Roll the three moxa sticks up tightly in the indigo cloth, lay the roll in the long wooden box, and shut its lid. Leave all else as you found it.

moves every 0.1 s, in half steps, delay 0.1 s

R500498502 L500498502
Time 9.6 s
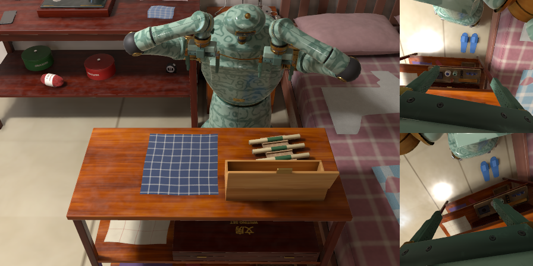C544 R497741590500600500598500481110e430711596 L571742578501600500598499481110e633716555

E499510
E495533
E491557
E490567
E492554
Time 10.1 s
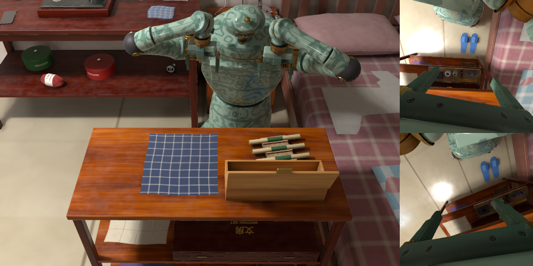C544 R497741590500600500598500481110e430711596 L571742578501600500598499481110e633716555

hold
hold
hold
hold
hold
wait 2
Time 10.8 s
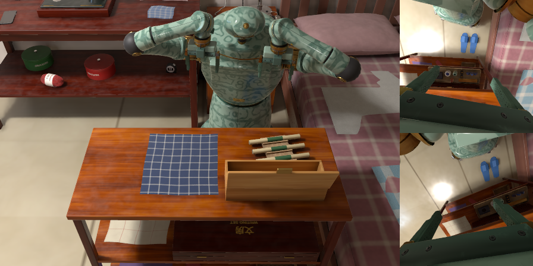C544 R497741590500600500598500481110e430711596 L571742578501600500598499481110e633716555

R500496502 L500496502
R502488502e500488506 L500488502e506484510
R502478504498500500500e500474514 L502478504498500500500e512468520
R502468506e500464520 L502468506e512458524
R500460506e500458524 L502460506e512452528
R500452502e502452526 L500452502e513446530
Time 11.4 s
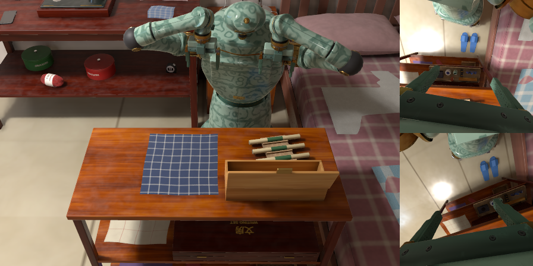C544 R497736591500600499598500481110e430705599 L572738579501600499598499481110e635709558

R500444502e504446528 L500444502e511442532
R500446504498500500500e504446526 L500446502498500500500e509444530
R502450502e504450524 L500450502e508448526
R500456500e504452522 L500456502e508452524
R500454500e504450524 L500454500e508450526
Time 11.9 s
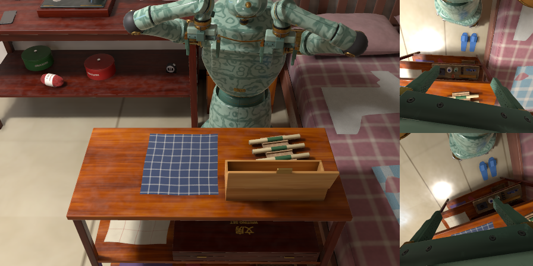C544 R497722591500600499598499481110e431691606 L572724579501600499598499481110e637694567

R500458502e504454522 L500456500e506454524
R502462502e504458518 L500462502e506460520
R500462500e504460518 L500464500e506460518
R500458502e504456518 L500460500e504456520
R500458502e506454518 L500456502e504454522
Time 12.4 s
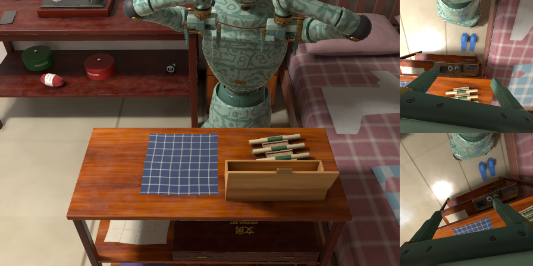C544 R497711591500600499598499481110e432679612 L571712579501600499598499481110e639681573

R500460500e506456518 L500460502e504456520
R500462500e506458516 L502462500e504458518
R500460500e506456516 L500460500e504456518
R500458500e506454518 L500458500e502454520
R500460500e506456516 L500460500e502456518
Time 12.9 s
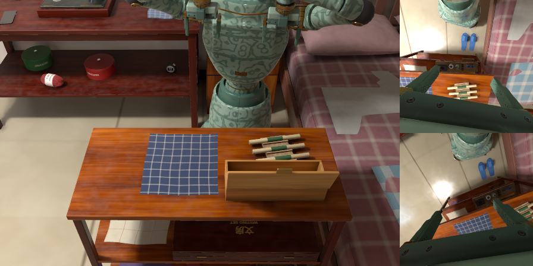C544 R497700591500600499598500481110e434667617 L572701579501600499598499481110e640669578

R500460500e506456516 L500460500e502456518
R500462500e506456514 L500462500e502456516
R500460500500500500500e506456514 L500460500e502456516
R500462498e506456514 L500462498e502456516
R500470498e504460512 L500470498e502460514
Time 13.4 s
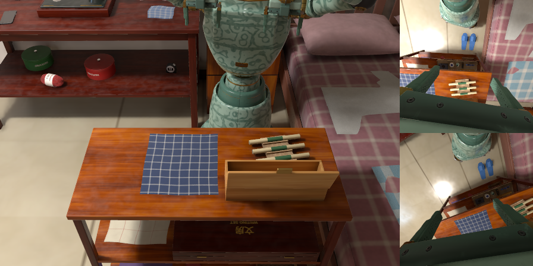C544 R497689591500600499598500481110e435654621 L571690579501600499598499481110e640656583

R500482500502500500500e502472508 L500480498e502472510
R500492500e502486504 L500490498500500500500e500486506
R500498498 Le500496502
L500498500
hold
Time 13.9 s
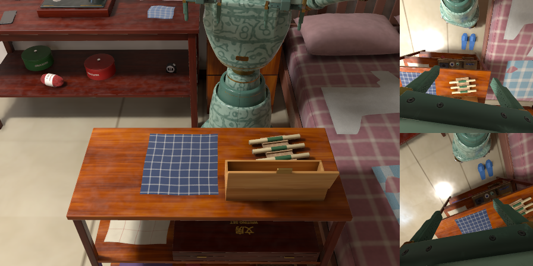C544 R497685590500600500598500481110e436648623 L571686578501600500598499481110e640650585

hold
hold
B501497501
B504490504
B508480507
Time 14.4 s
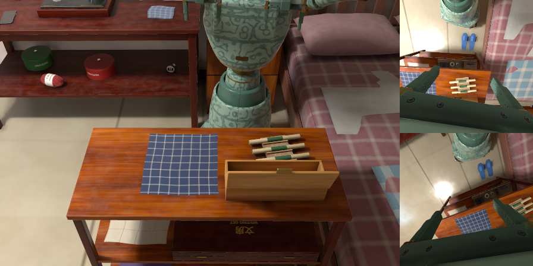C544 R497685590500600500598500481110e435648623 L571686578501600500598499481110e640650585

B513471510
B517462514
B519455517
B521451518
B524447519
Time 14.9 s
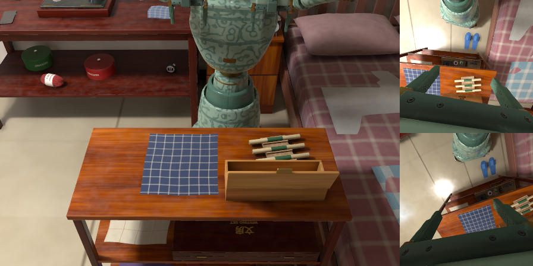C544 R482685583500600500599500486110e419648613 L557686575501600500599499485110e625650585

B525444521
B525444521
B523446519
B521450518
B519456516
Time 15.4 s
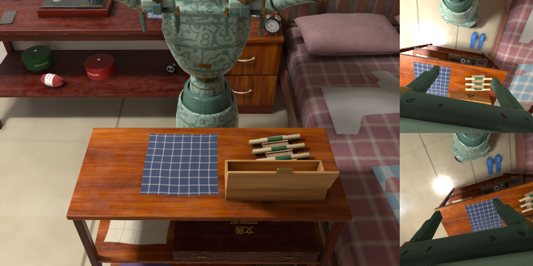C544 R457685570500600500600500493110e393648595 L533686567501600500600499493110e600650583

B516463513
B513471510
B509480508
B504491504
B502498501
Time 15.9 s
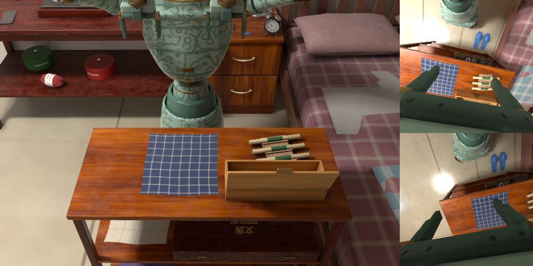C544 R443685561501600500600499498110e377648583 L518686562501600500600499498110e585650581

B503500500
B506499499
B509499499
B511499500
B514499501
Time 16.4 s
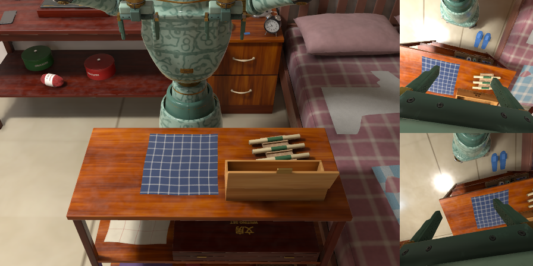C544 R442685558500600500600500498110e376648580 L517686559501600500600499498110e584650578

B517499501
B519498500
B520498500
B522498500
B524497500
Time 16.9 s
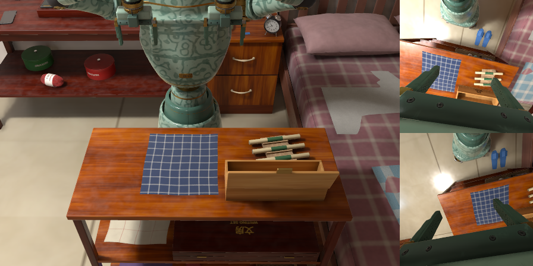C544 R441685549500600500600500498110e376648571 L517686550501600500600499498110e583650569

B524497500
B525497500
B526497500
B525497500
B524498500
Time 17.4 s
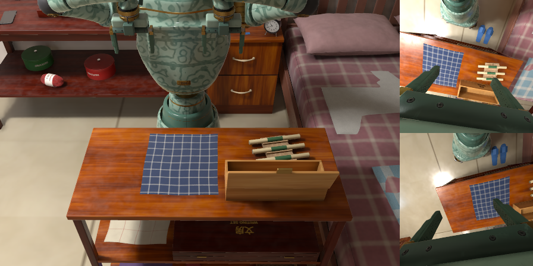C544 R440685535500600500600500498110e374648557 L515686536501600500600499498110e582650555

B524498500
B523497500
B521497501
B519498501
B518499500
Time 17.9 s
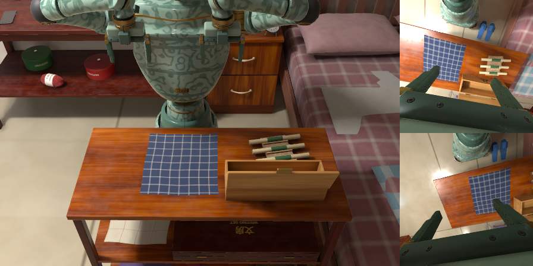C544 R438685522500600500600500499110e372648544 L513686523501600500600499498110e580650542

R502498502 B515499500
B512498500
B510498500
B508499500
hold
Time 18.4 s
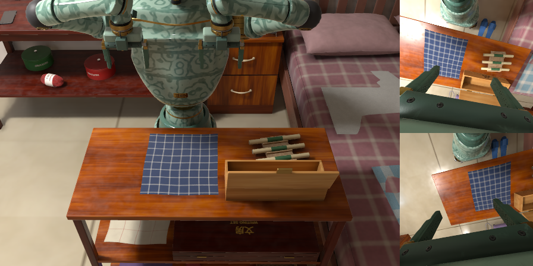C544 R437685514500600500600500499110e371648536 L512686515501600500600499498110e579650534

hold
hold
hold
hold
L500500500
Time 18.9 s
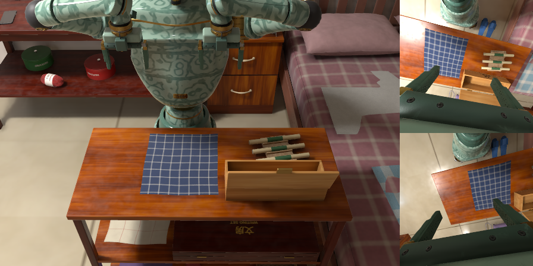C544 R437685514500600500600500499110e371648535 L512686515501600500600499498110e579650533

hold
hold
hold
R502504502500512500460 L506506501500488500460
R503510505500524500460 L514512502500474500460
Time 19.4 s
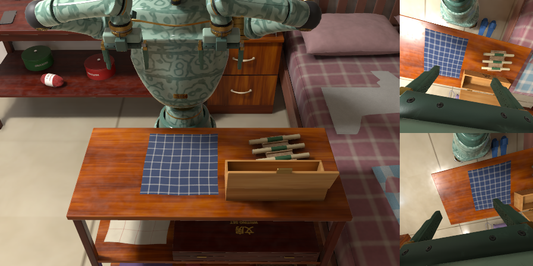C544 R437685513500600500600500499110e371648535 L512686515501600500600499498110e579650533

R505518509500538500460 L522520503500460500460
R506522511500550500470 L526528502500448500472
R508524511500556500500 L530530503500442500500
R508526511500558500500 L530530503500440500500
R508528511500558500500 L530530505500438500500
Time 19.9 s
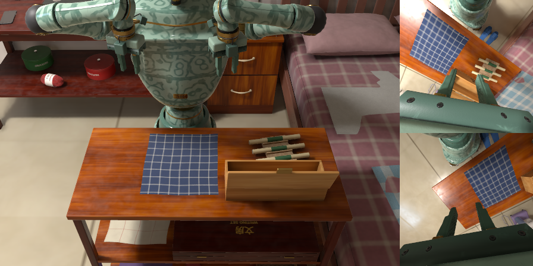C544 R439690516500600500592500460040e371651533 L518692515501600500592499538042e585656535

R508526511500558500500 L530532505500440500500
R508526511500558500500 L532530503500440500500
R508526511500558500500 L532530503500438500500
R508526511500560500500 L530532503500438500500
R508528511500560500500 L530532503500440500500
